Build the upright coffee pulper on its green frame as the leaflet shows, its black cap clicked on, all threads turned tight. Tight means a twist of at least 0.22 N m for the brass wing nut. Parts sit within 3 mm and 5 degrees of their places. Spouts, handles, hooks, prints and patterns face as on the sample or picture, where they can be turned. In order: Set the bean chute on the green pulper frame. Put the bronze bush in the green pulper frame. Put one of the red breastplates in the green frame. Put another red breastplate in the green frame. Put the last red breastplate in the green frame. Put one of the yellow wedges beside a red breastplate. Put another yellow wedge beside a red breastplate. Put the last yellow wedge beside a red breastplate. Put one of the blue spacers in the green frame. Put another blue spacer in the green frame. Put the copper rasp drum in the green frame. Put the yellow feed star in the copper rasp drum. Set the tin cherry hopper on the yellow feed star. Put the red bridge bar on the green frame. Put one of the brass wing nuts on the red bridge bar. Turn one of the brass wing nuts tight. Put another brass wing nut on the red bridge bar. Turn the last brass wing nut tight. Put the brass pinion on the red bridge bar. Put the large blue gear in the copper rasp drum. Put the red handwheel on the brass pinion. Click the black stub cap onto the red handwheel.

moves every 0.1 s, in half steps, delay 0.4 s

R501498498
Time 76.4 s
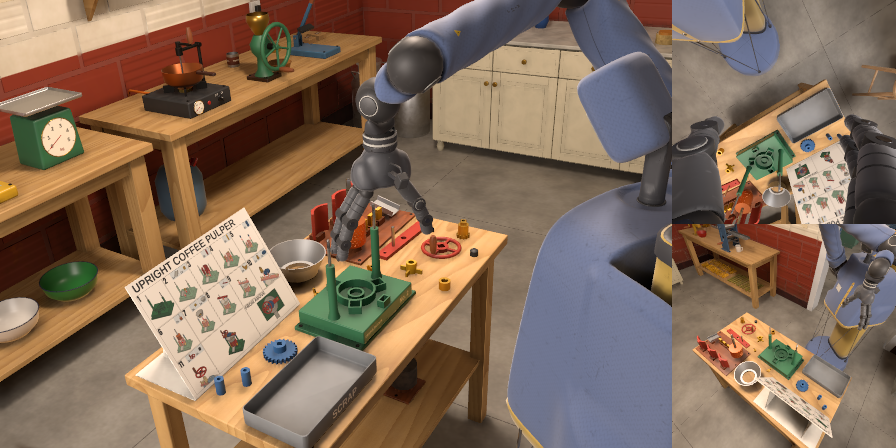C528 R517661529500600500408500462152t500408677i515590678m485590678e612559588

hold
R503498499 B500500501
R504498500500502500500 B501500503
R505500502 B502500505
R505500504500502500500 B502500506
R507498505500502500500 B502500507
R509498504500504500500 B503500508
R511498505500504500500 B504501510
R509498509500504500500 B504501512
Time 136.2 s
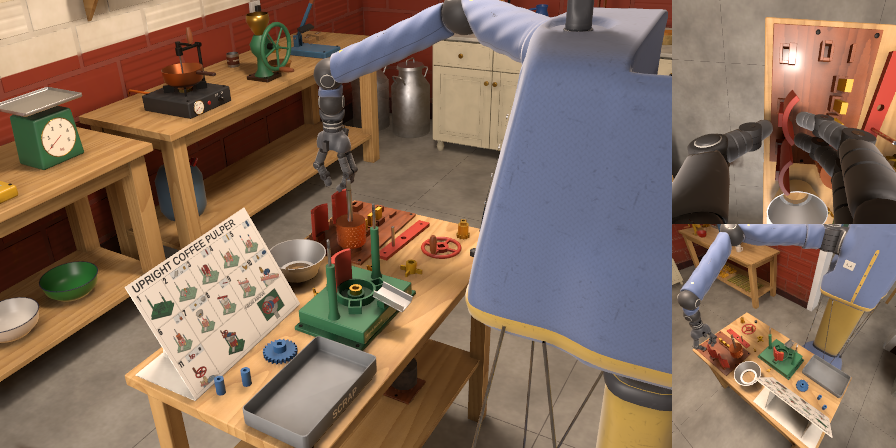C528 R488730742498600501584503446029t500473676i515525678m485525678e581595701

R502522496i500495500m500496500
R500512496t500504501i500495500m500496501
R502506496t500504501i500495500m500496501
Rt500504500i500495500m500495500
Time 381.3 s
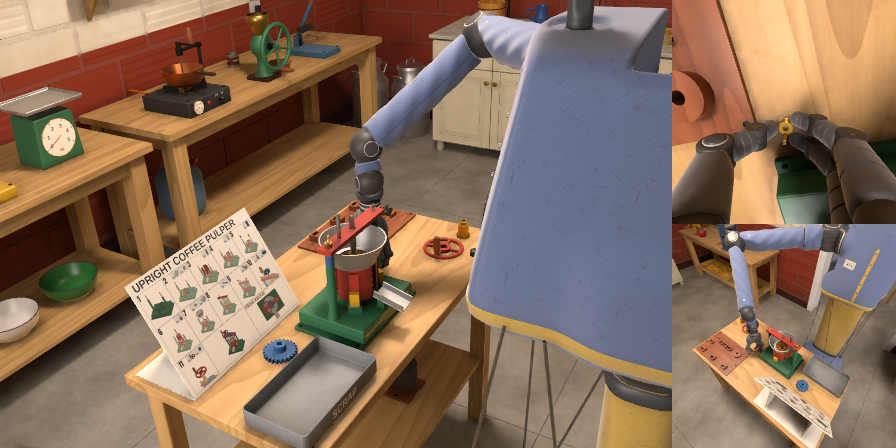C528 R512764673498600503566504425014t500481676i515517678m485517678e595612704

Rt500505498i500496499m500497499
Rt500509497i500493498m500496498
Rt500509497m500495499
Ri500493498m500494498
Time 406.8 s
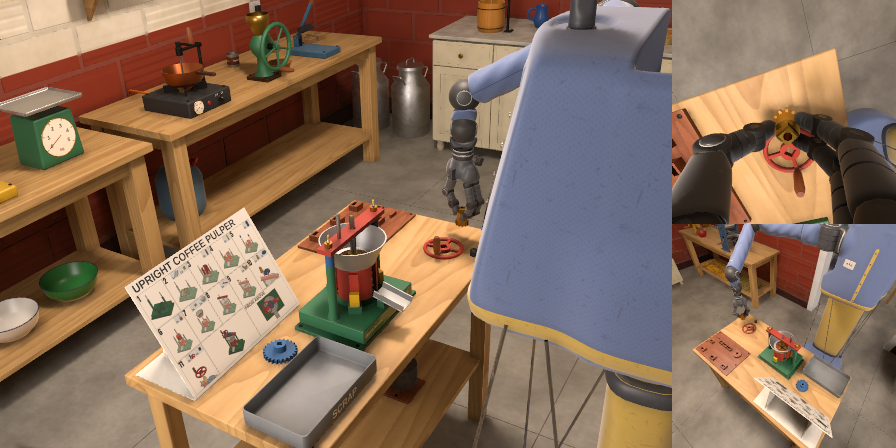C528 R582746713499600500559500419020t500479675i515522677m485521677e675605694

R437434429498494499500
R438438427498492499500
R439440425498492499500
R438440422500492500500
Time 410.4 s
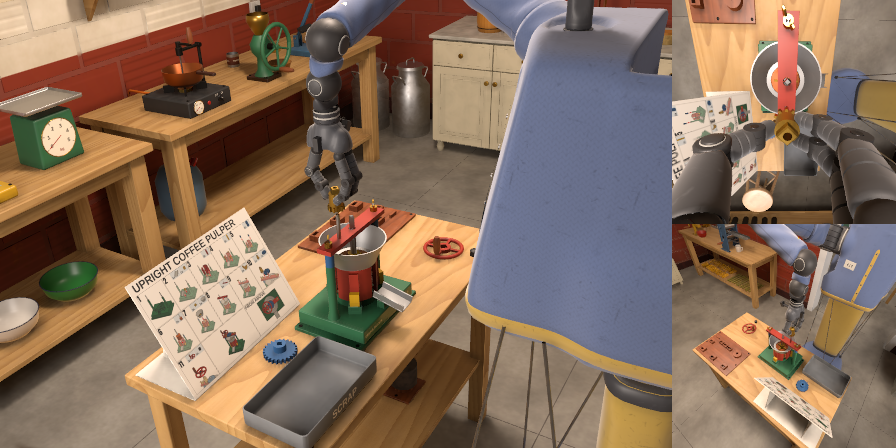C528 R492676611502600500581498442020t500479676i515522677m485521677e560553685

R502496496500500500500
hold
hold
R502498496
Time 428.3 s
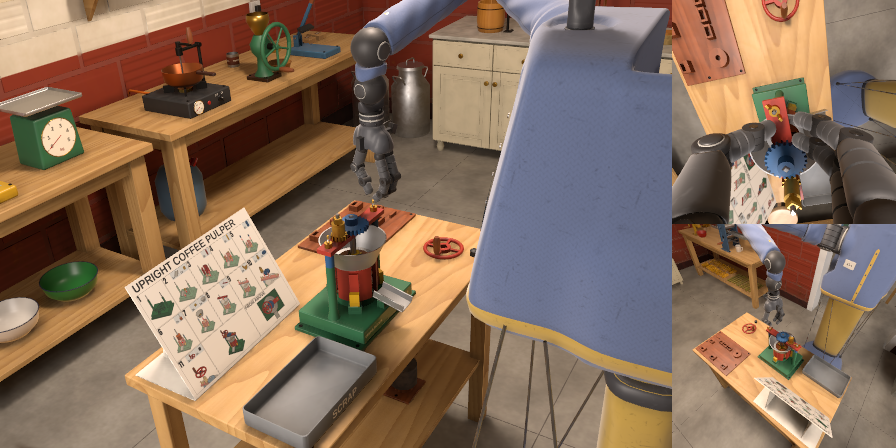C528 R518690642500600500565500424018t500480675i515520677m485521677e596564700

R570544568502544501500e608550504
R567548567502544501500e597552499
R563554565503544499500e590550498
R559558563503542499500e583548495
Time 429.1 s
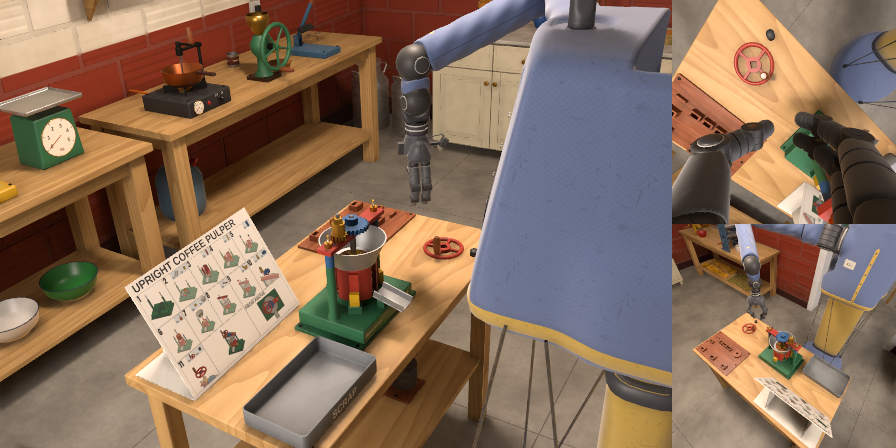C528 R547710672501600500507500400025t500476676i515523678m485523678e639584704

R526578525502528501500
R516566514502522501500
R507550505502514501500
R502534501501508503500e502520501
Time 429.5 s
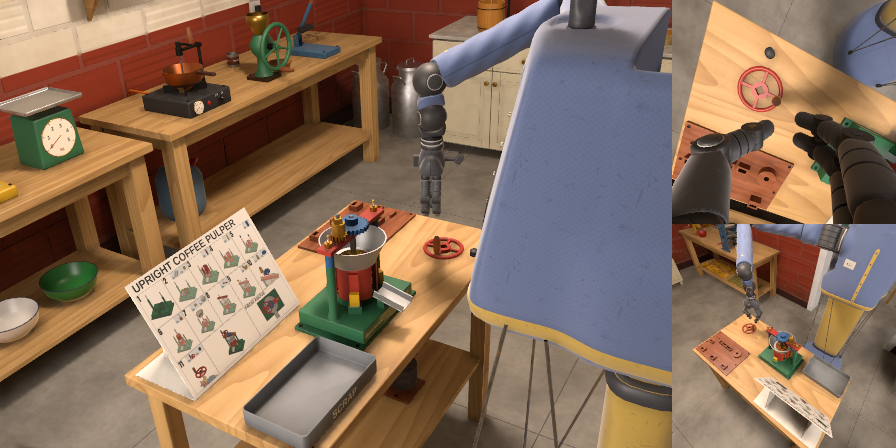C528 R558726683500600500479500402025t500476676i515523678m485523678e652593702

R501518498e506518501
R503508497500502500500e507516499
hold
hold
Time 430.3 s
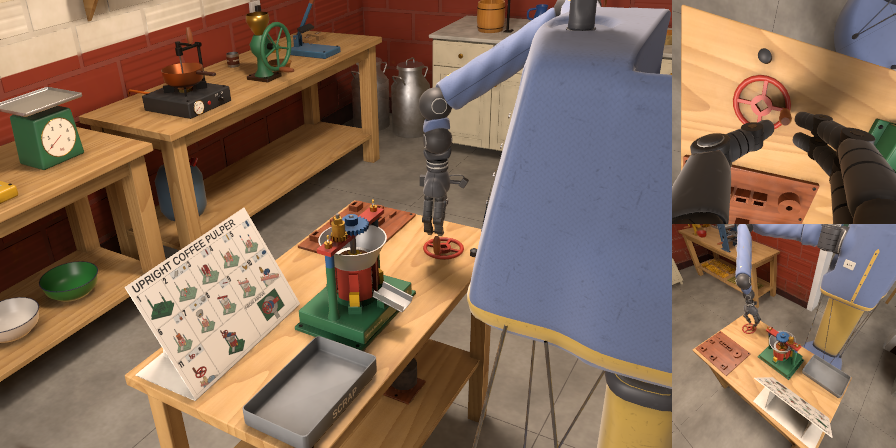C528 R561742686500600500464500407025t500476676i515523678m485523678e652600702

R501540498e500532500
R501540498t500504500i500497500m500495500e496530500
R501534498t500505500i500496500e491522500
R500528496i500496500m500494500
R501516498t500505500i500496500m500494500
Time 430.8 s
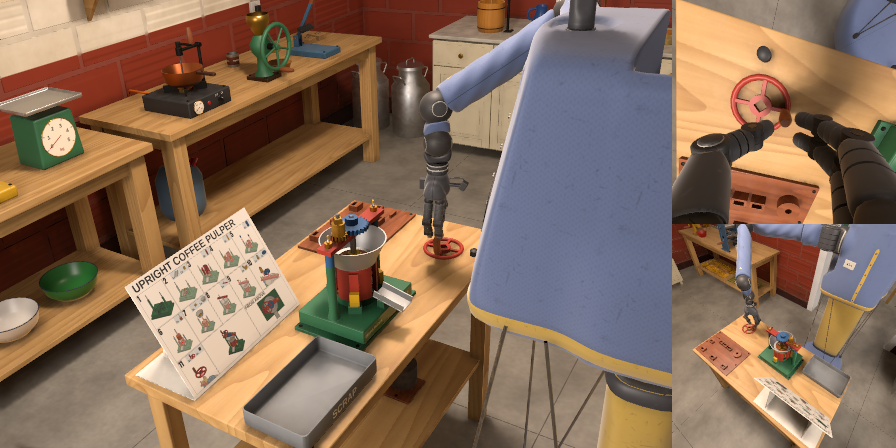C528 R561744686500600500465500406025t500476676i515523678m485523678e652602702

R501506498t500499500i500496500m500494500
R501502498t500499500i500496500m500494500
Ri500496500m500499500
Ri500496500
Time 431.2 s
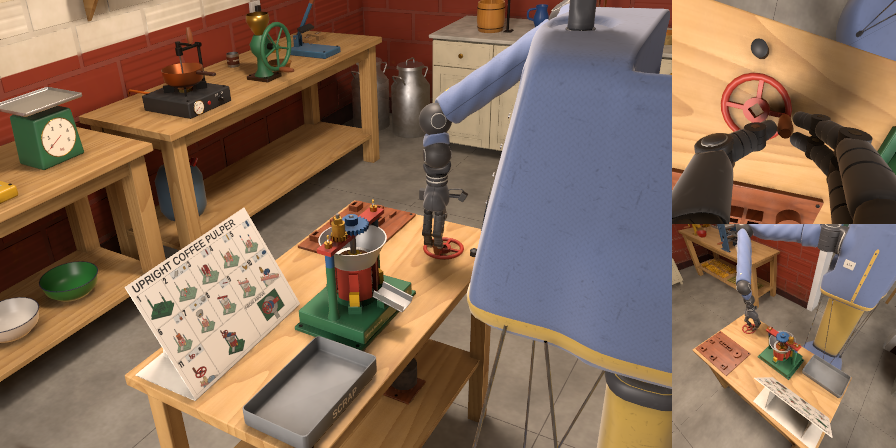C528 R561754686500600499465499406017t500480676i515520678m485519678e650607703

Rt500504499i500498500m500496499
Rt500511496i500494497m500491496
Ri500494497m500490496
R500496496t500513495i500491496m500490496
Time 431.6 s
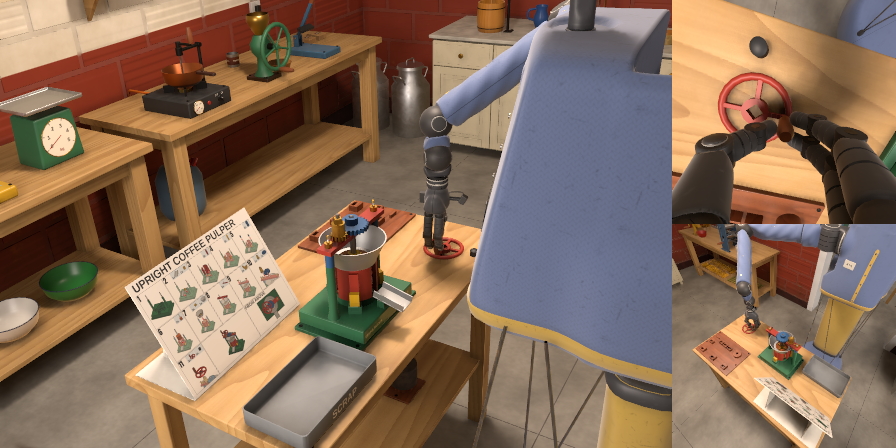C528 R561755686500600500465499406013t500479677i515516678m485514679e649607703

R500492496t500515494i500489496m500489496
R499486497
R501482498m500489496
R501480498
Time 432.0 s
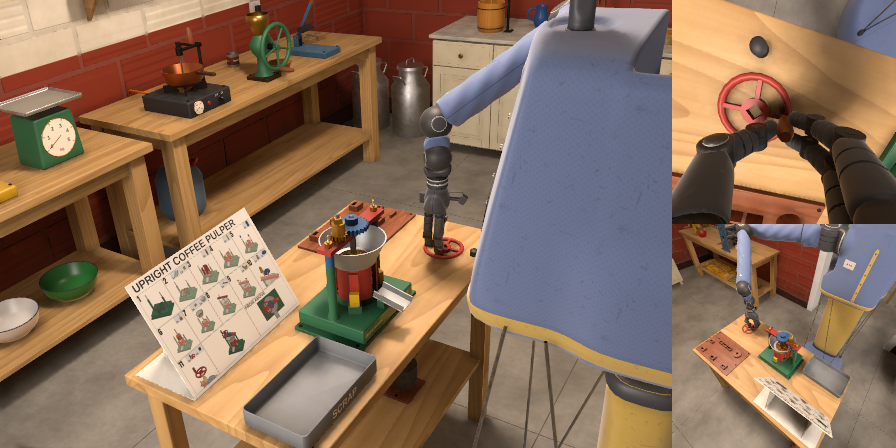C528 R561755686500600500465499406009t500481676i515514677m485511677e649607703

R502478496
R502476496t500518492i500488495m500488495
Rt500520490i500487494m500487494
R499490497t500522489i500485493m500485493
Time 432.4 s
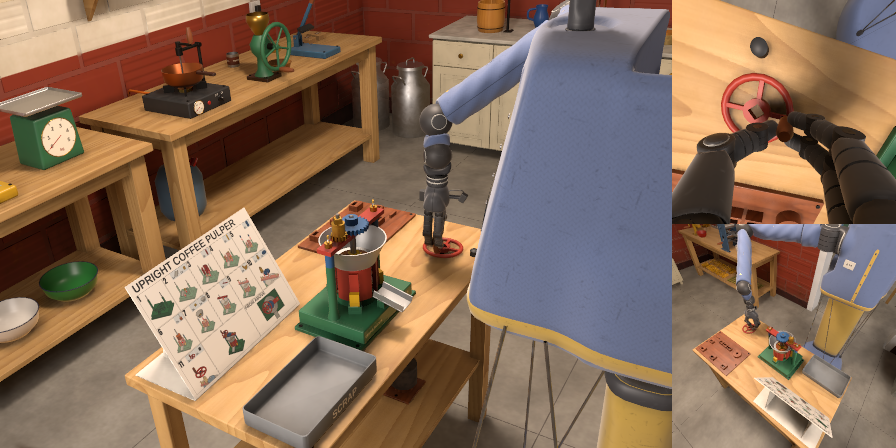C528 R561753686499600499465499406008t500482676i515514677m485510677e650607703

R499494497503498499500i500485494
Rt500522490
Rm500486494
R501492498
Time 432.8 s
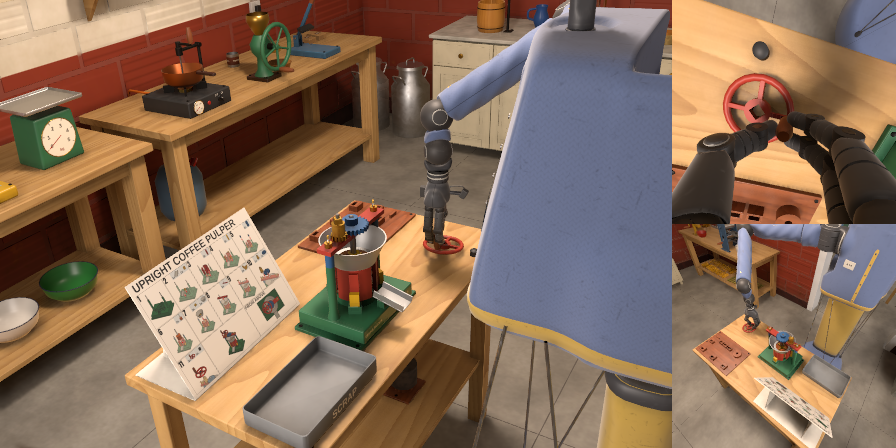C528 R561750686499600499465499406007t500482676i515513677m485510677e652606702

R501480498
R499462497
R498438495
R495416491503502499500
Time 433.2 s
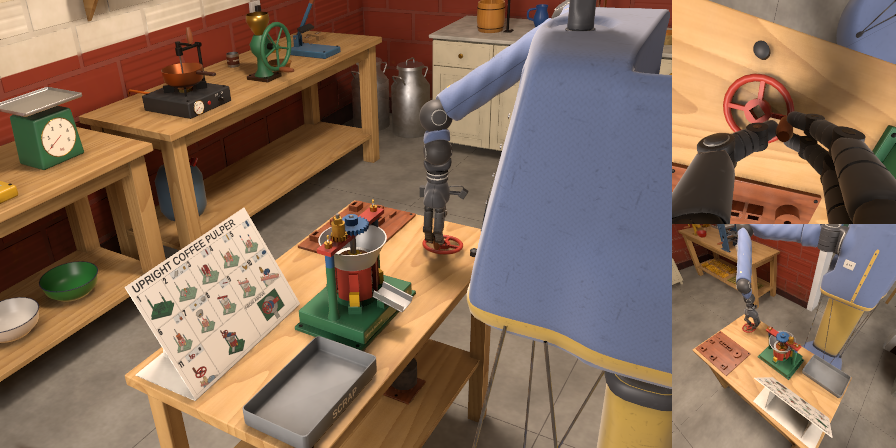C528 R561750686500600500466500406007t500482676i515513677m485510677e651606702

R492400483e517478497
R484388477e504474500
R475384467502500496500e489474504
R469388460e478474506
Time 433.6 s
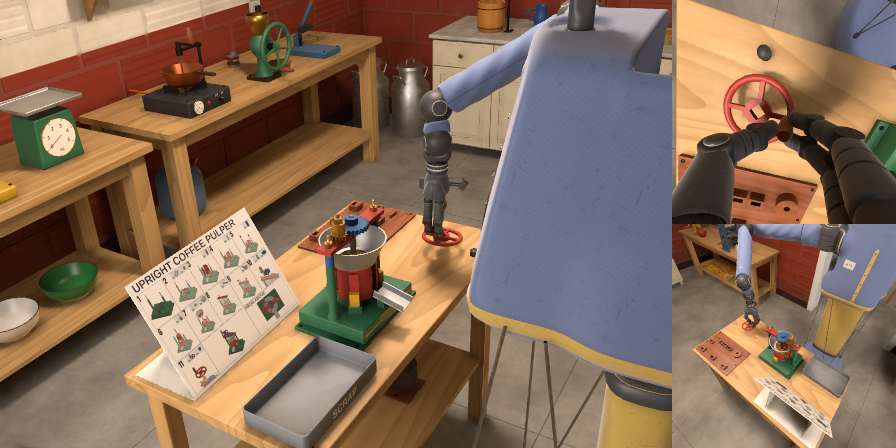C528 R561742686499600500466500406007t500482676i515513677m485510677e654605702

R463396451502502496500e461472509
R455402443503502497500e442468512
R448410435504502495500e423466516
R442416428e408460514
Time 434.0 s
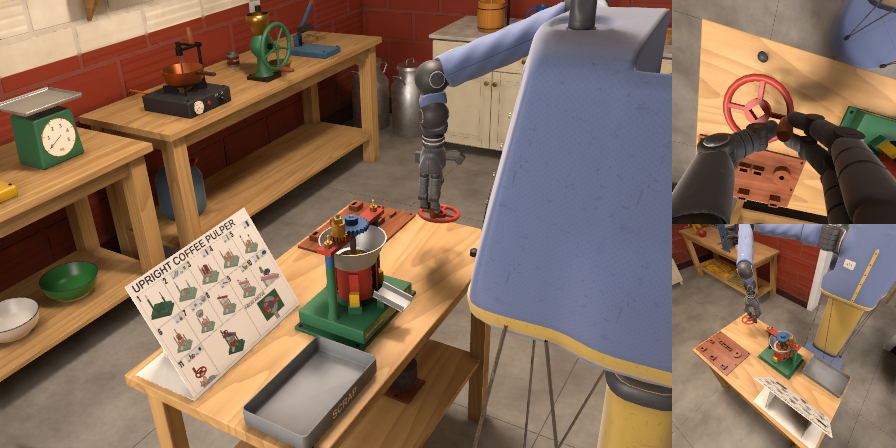C528 R557719681500600501465501406007t500482676i515513677m485510677e657600701

R438428422e404458510
R435436419502502496500e395448506
R433440418e383424497
R431444415e375402486
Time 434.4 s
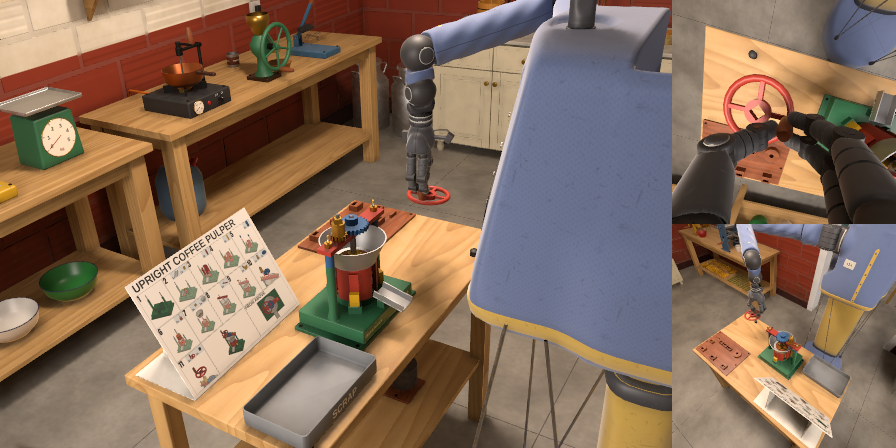C528 R547700670501600503463503407007t500482676i515513677m485510677e646593703

R431450415503500497500e376414483
R431452413e378434474
R433454414501502498500e388448470
R434454416501502498500e394442464
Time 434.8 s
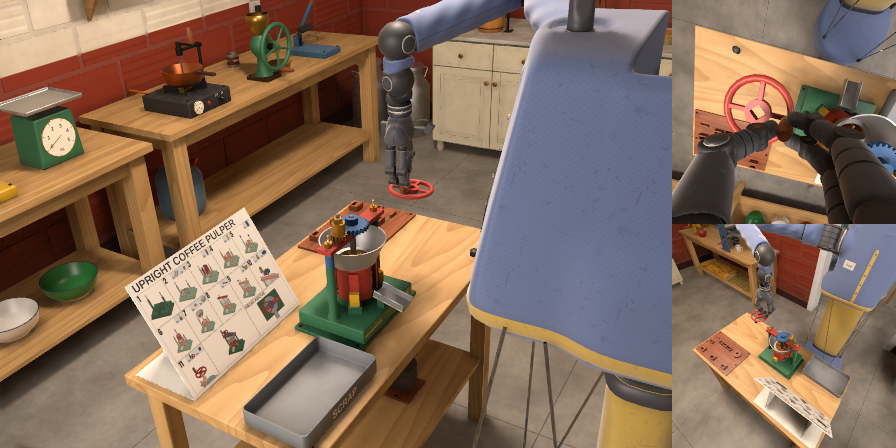C528 R533688654503600504463505407007t500482676i515513677m485510677e622581705

R433454418e395426451
R433458418503502499500e398434448
R432458415503502499500e402452450
R431460413e404450440
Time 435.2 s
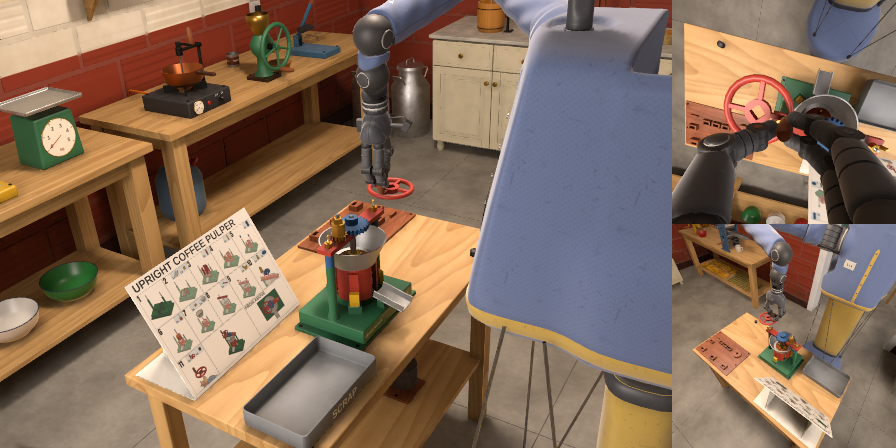C528 R519679637504600506462507408007t500482676i515513677m485510677e596565700

R431466413501500498500e407434428
R432470415e410444425
R438486422503502499500e418454429
R448504435e431464434
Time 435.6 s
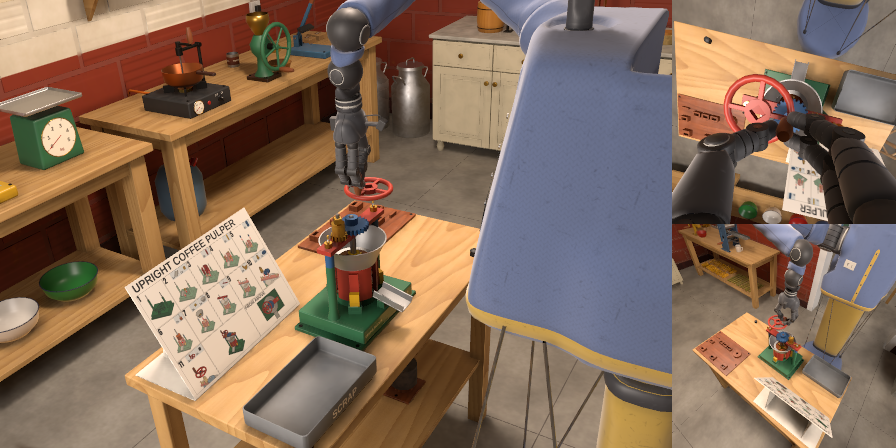C528 R504671620505600507461509408007t500482676i515513677m485510677e572551689

R467520457e449488458
R486528478e471512487
R498524495e488520503
R503512499500500500500e496514505
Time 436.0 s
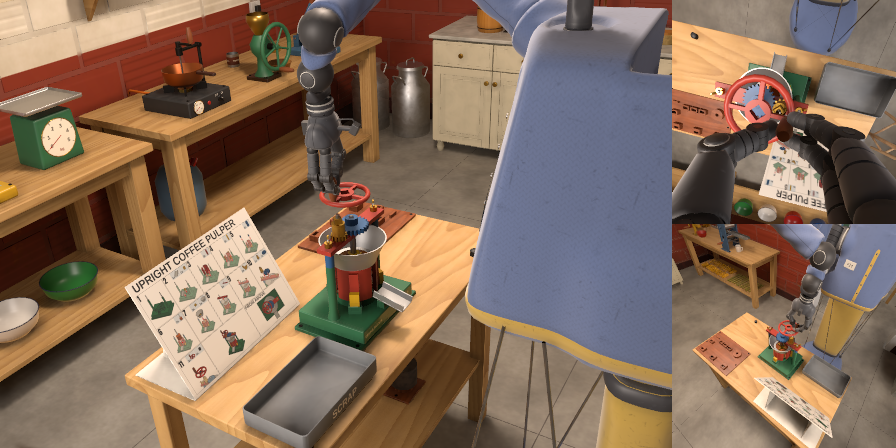C528 R490668604507599508461510409007t500482676i515513677m485510677e551539673

R502500496t500522489m500487495e498506504
Re499502502
hold
hold
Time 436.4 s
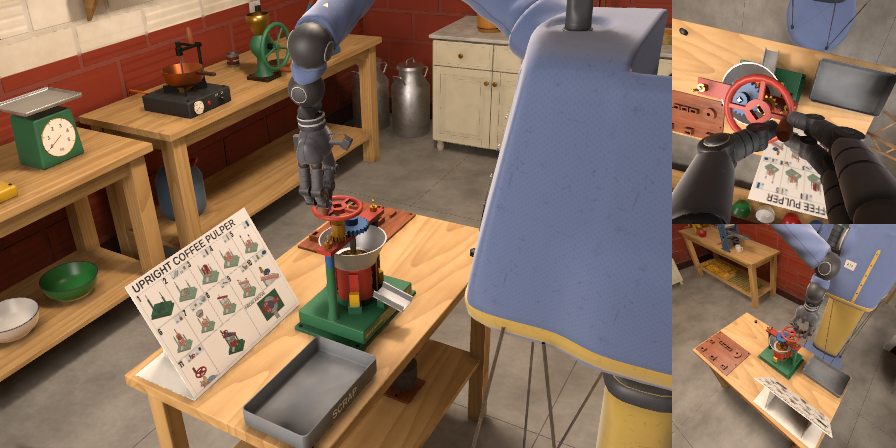C528 R487674600507599508460510409007t500482676i515513677m485510677e543539667

R501498498
hold
hold
hold
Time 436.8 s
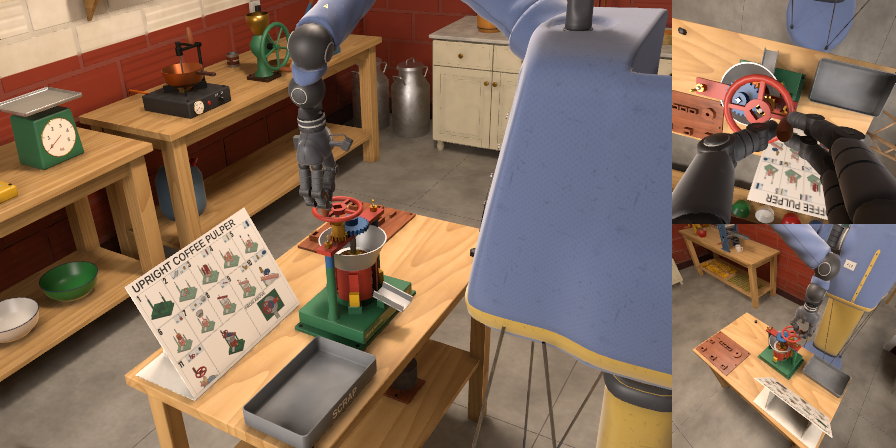C528 R487674599506599508461510409007t500482676i515513677m485510677e543539667

R499504497
R498512499499498497500
R498516499
R501514498
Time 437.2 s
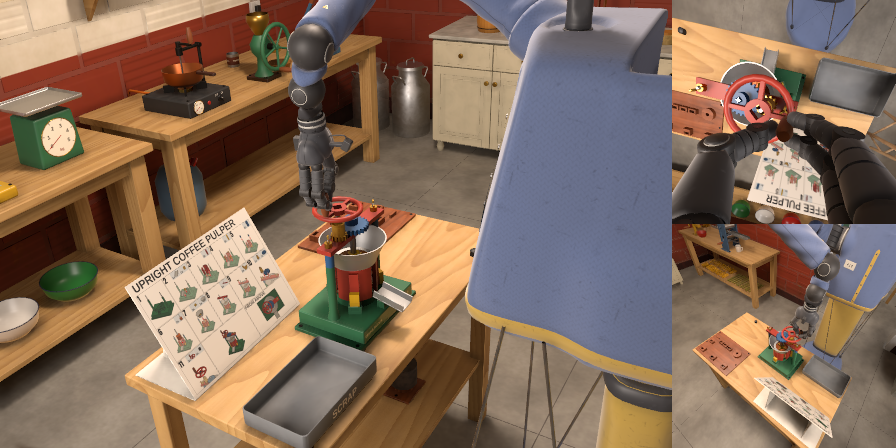C528 R487674600506599508461510409007t500482676i515513677m485510677e543539667

R502510496
R502506496
R502504496
hold
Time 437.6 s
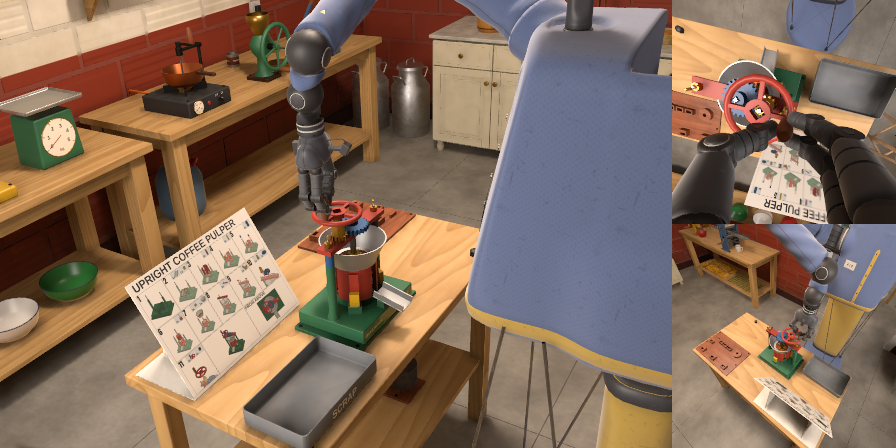C528 R486677600507599507461509408007t500482676i515513677m485510677e542542668

R501498498
hold
hold
hold
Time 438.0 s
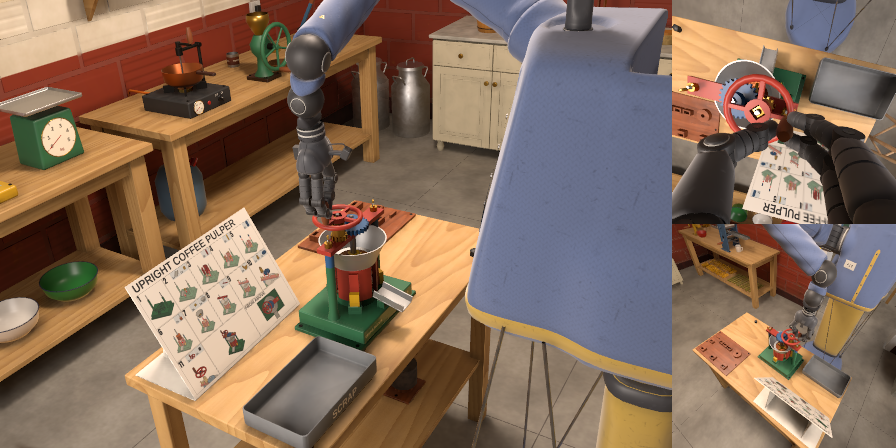C528 R486680600507599507461509408007t500482676i515513677m485510677e541543668

R499500497
R501506498e496504500
R501506498e496504500
Re497504501
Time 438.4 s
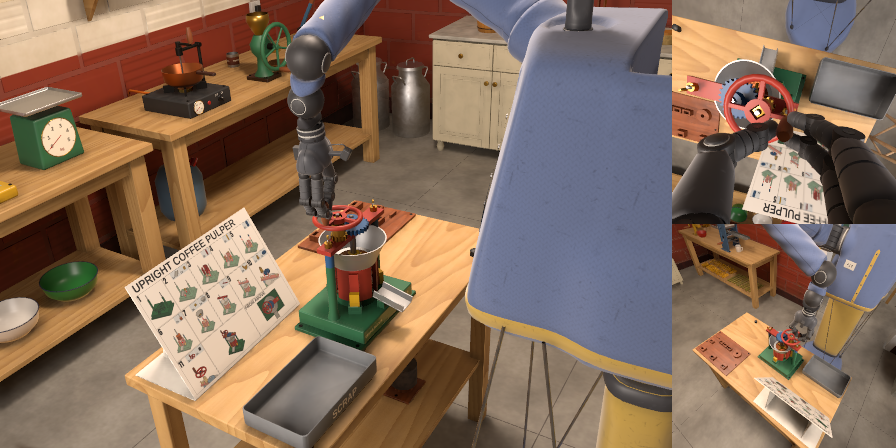C528 R486680600507599507461509408007t500482676i515513677m485510677e541544668

hold
R502496496
hold
hold
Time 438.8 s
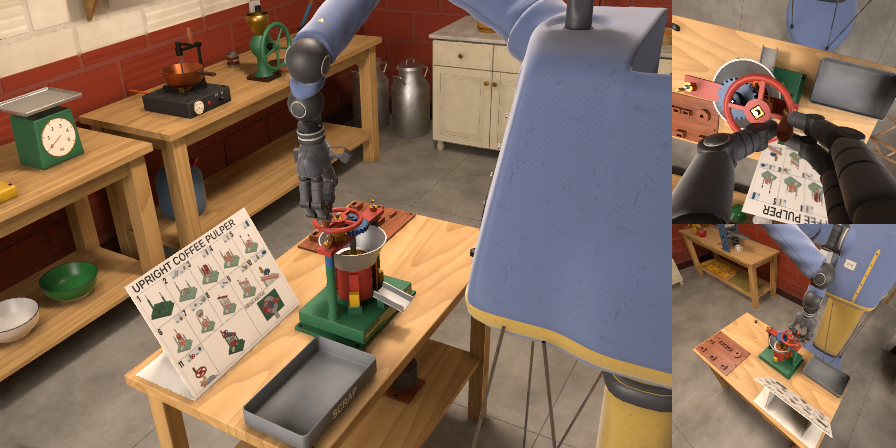C528 R486682600507599507461509408007t500482676i515513677m485510677e540544668

hold
hold
hold
hold
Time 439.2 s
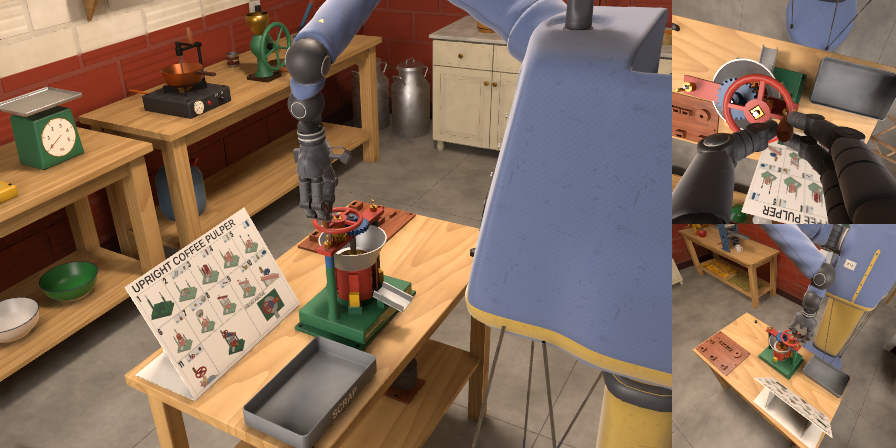C528 R486682600507599507461509408007t500482676i515513677m485510677e540545668

hold
hold
R502498496t500515493i500490496m500492497
Rt500504498i500498499m500498499
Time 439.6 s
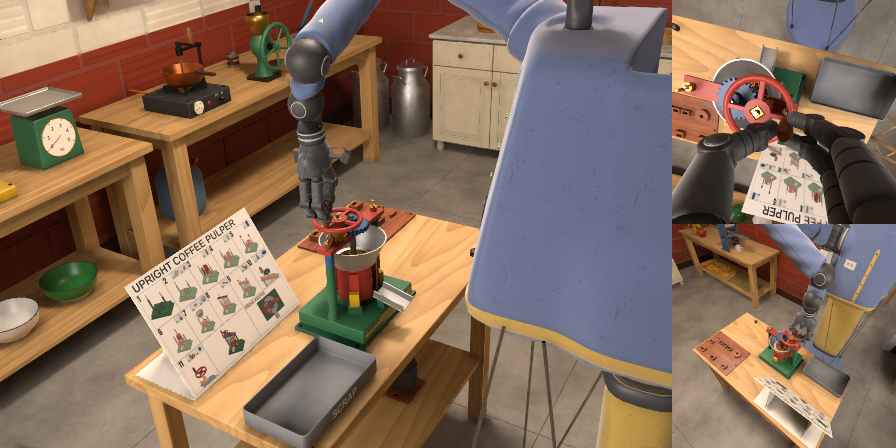C528 R486682600507599507461509408007t500482676i515513677m485510677e540545668

Rt500499500i500501500m500501500
Rt500498500i500502500m500502500
Rt500497500i500503500m500504500
Rt500495500i500506500m500508500
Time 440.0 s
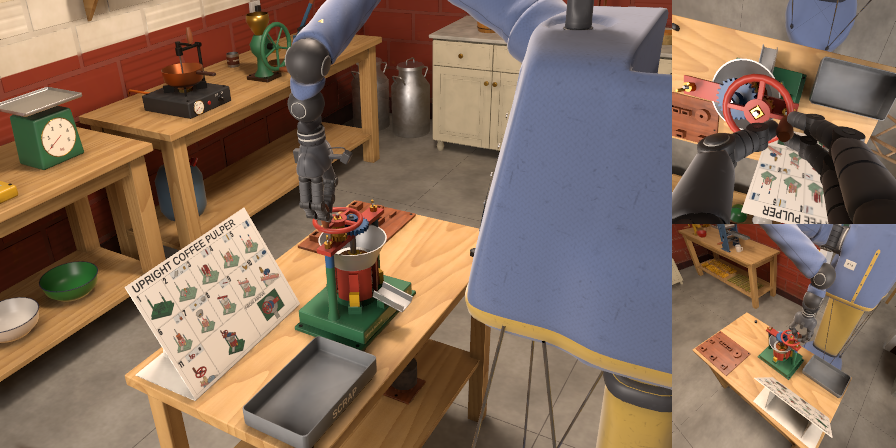C528 R486682600507599507461509408007t500482676i515514677m485510677e540545668

Rt500493500i500508500m500513500
Rt500496500
Rt500499500i500503501m500506501
Rt500502500
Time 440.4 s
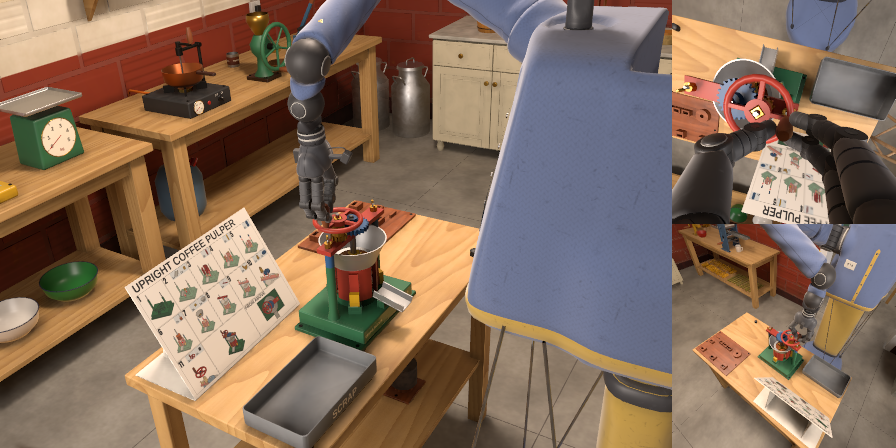C528 R486682600507599507461510408014t500479676i515517677m485513677e540544668

hold
Rm500499500
R499496497
hold
R502492496
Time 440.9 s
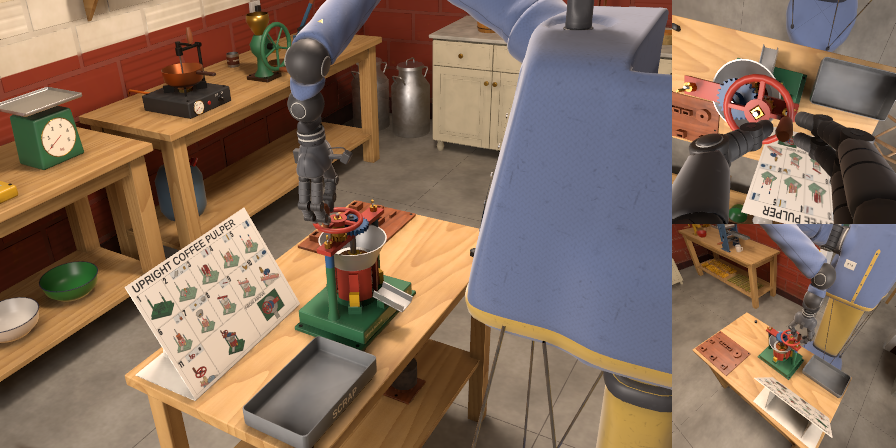C528 R486682600508599507461510408026t500475676i515523678m485524678e540545668

R502484496
R502474496
R502470496
R501472498e513484499
R499478497e511488500
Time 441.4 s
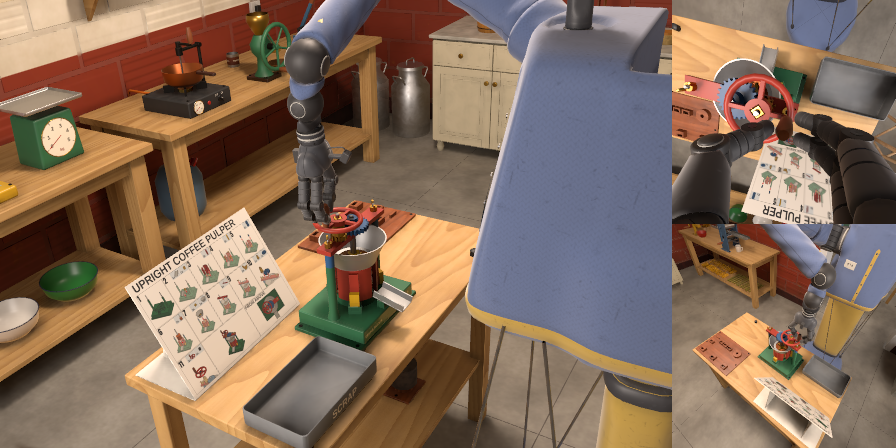C528 R486681600508599507461510408025t500476676i515523678m485523678e540544668

R500486496e506494501
hold
hold
R501466498t500498500i500502500m500502500
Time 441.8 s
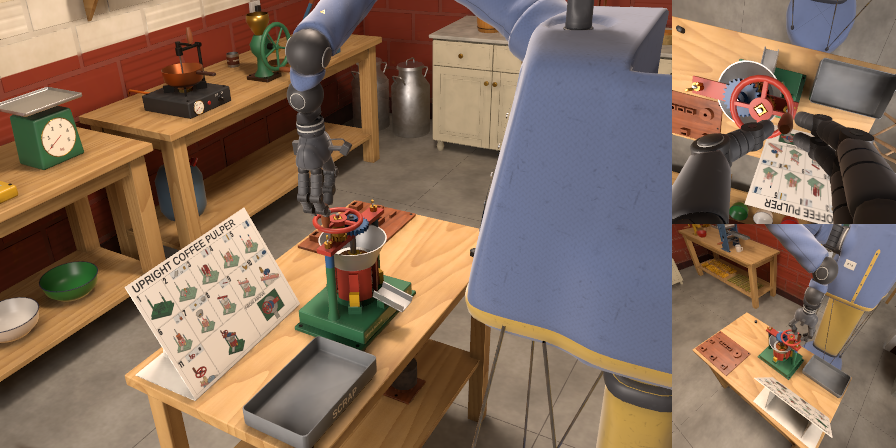C528 R486676600507599507461510408025t500476676i515523678m485523678e542541668

R507442503t500497500i500503500
R533458523e553480528
R562498547500500500500e569504552
R577528564497500501500e578526565
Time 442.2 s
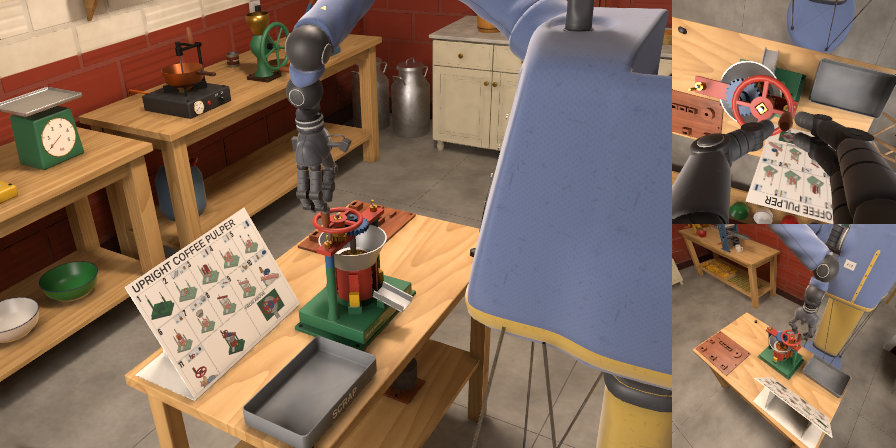C528 R486675600507599507461510408025t500476676i515523678m485523678e542540667

R578544567e578538567
R575550564500498500500e574544561
R573550558500498500500e575546557
R574552559500498500500e582550558
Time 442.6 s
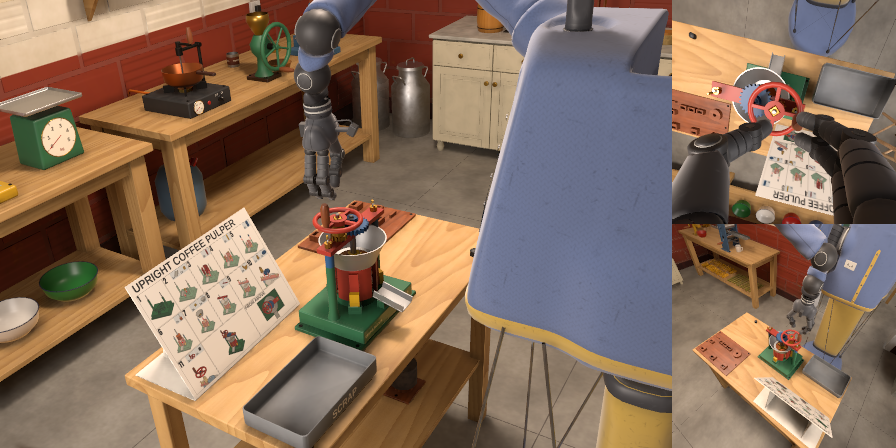C528 R492668605507599507461509408030t500473676i515526678m485525678e553536672

R576554560500498500500e586554558
R576556560499498502500e589556550
R574554561499498502500e594556546
R574554561e601558544
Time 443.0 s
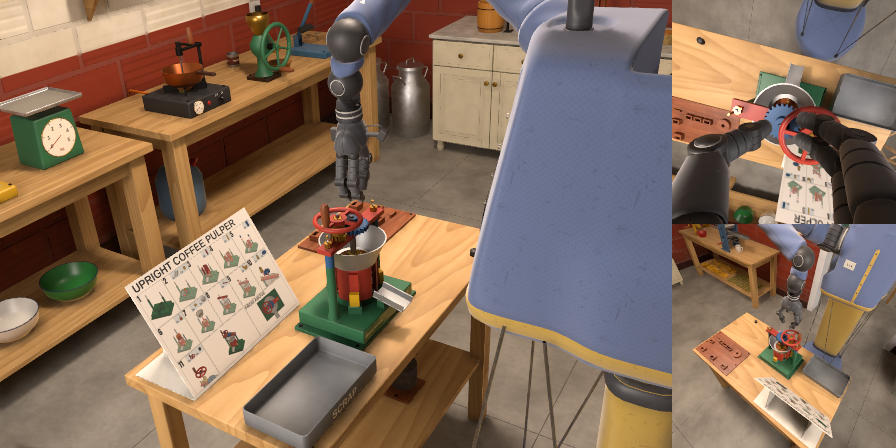C528 R508679619506600506462507408030t500473676i515526678m485525678e569544685

R572552560500498500500e606560542
R573554558499498502500e608560532
R574556559499498502500
R573554558
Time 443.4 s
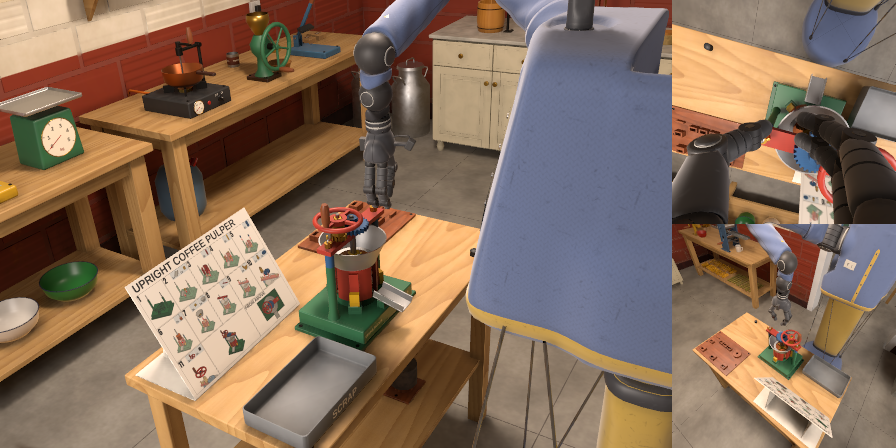C528 R524691632505600504464506407030t500473676i515526678m485525678e588555695

R574552561500498500500
R574554561e622562510
R574554561499498502500e624558500
R572554560e625562494
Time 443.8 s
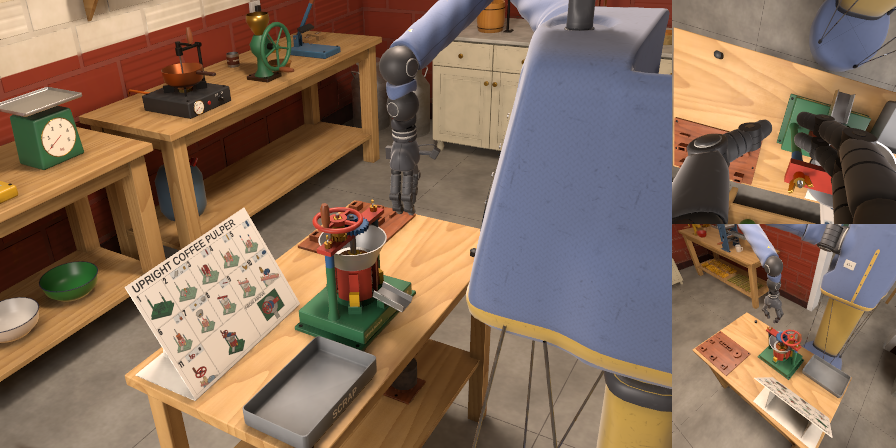C528 R540703645504600503465504406031t500473676i515526678m485525678e610567702

R572556560501498503500
R573556558e629578480
R571554558500498500500e613574476
R569558557500498500500e602560471
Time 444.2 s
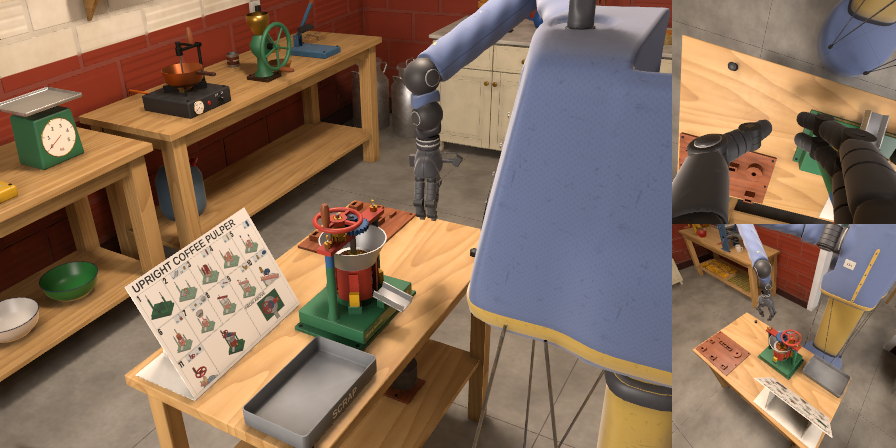C528 R555715658503600502466503406031t500473676i515526678m485525678e635580704

R565562555e593548469
R564564552501498503500
R561566549
R549564542
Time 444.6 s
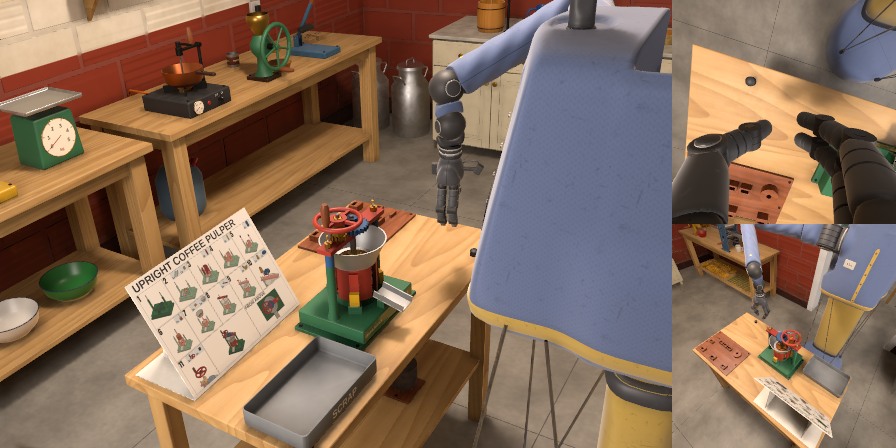C528 R570727671502600501467501405031t500473676i515526678m485525678e661595700

R537560530
R521548516
R510536507500498500500
R504520502
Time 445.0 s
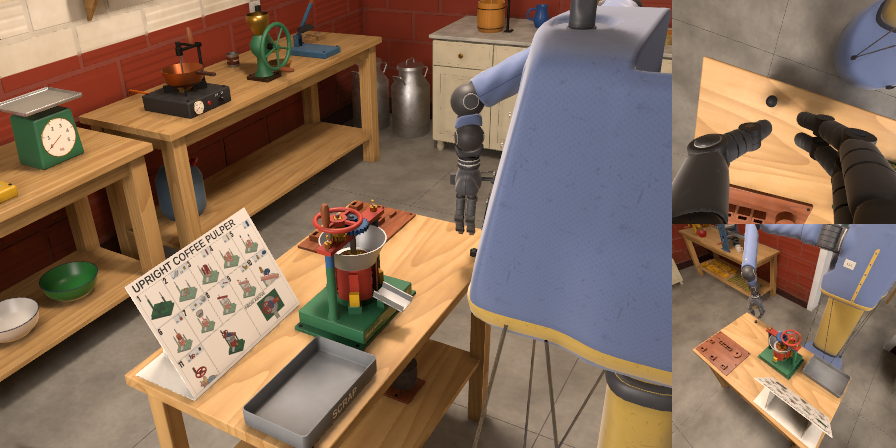C528 R584741683501600500469500405031t500473676i515526678m485525678e677603694

R501508498
hold
hold
hold
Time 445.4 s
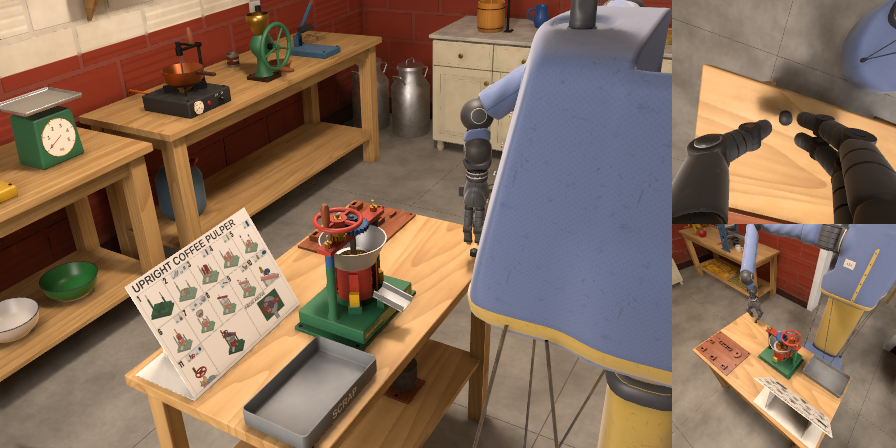C528 R589753687501600500469500405031t500473676i515526678m485525678e677604693

hold
hold
R499496497
R498496499
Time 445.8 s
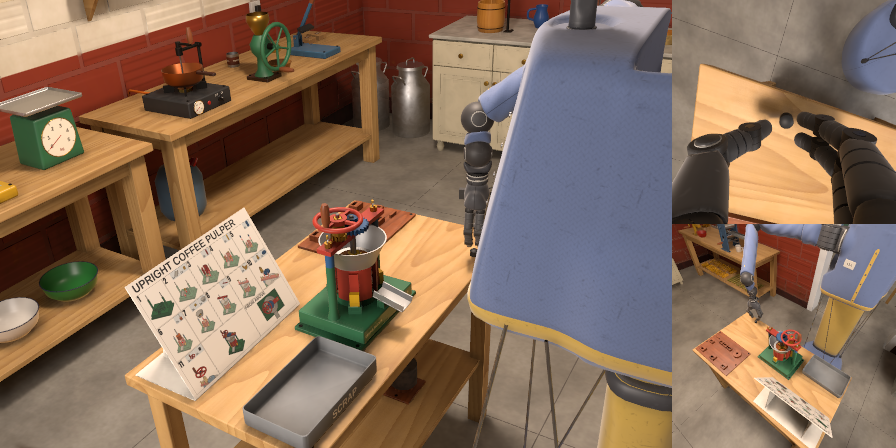C528 R589754687501600500470500405031t500473676i515526678m485525678e677604694

hold
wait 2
R497510497501500503500
R495522496e490506502
R497530497499500502500e485510504
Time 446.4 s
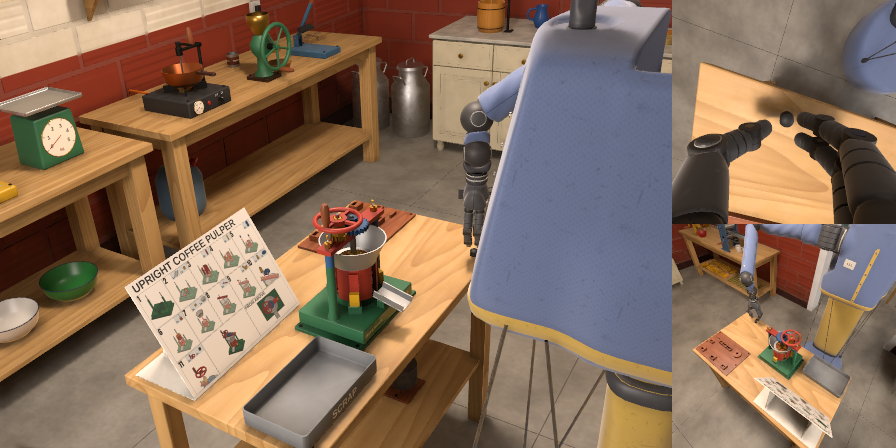C528 R589754688501600500470500405031t500473676i515526678m485525678e676604694

R499530497t500504500i500495500m500496500e485510504
R499524497t500512500i500487500m500488500e488510503
R501518498m500488500
R501512498t500502499i500497499m500498499
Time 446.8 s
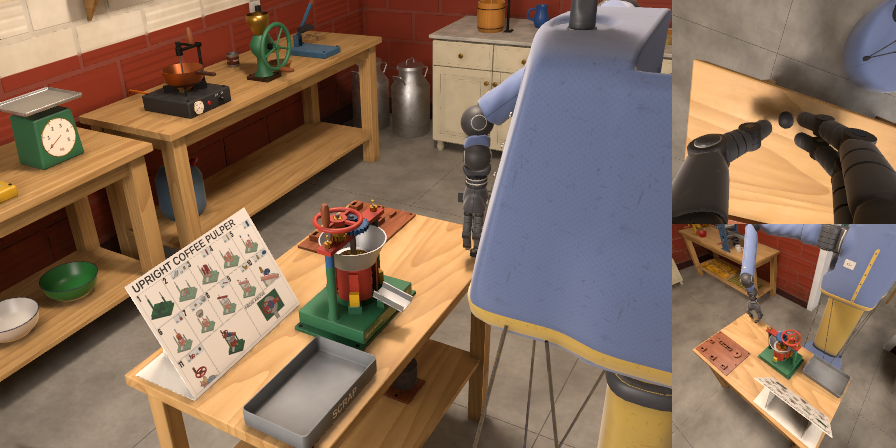C528 R588757687500600500469500405031t500473676i515526678m485525678e675605694

R501506498t500508496i500493496m500494497
R502504496t500517492i500486494m500488495
Rt500523489i500482492m500483493
Rt500522490m500485494
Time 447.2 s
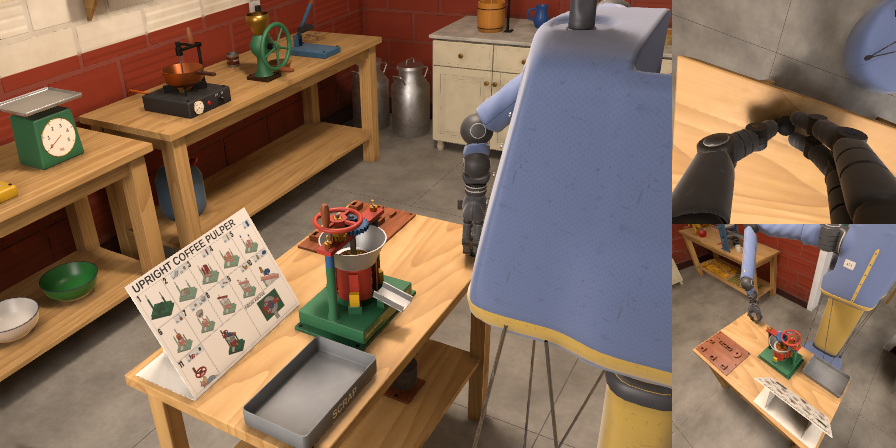C528 R588763687500600500470500405014t500481677i515518679m485516679e672607696

Ri500483493m500485494
hold
hold
hold
